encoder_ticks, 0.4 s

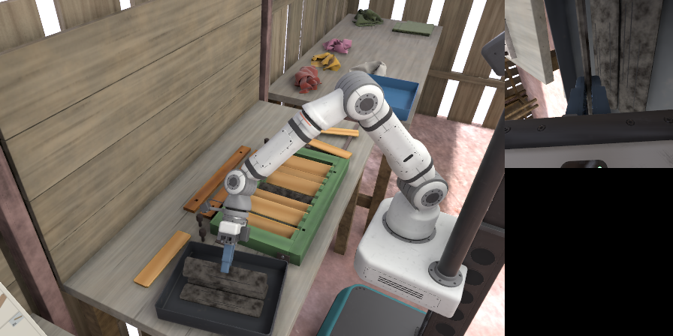R joints -42 34 101 59 43 -18, 426 498 901, -18 61 -77, 21 -74 -64, 7. Torso joints 426. Base. Camera 13 1078 1733, 41 -70 -58, -86 -52 2
1575,2436,3194,2714,2536,1839,7,426,0,0,2048

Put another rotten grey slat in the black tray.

1560,2506,3182,2780,2501,1764,0,426,0,0,2048
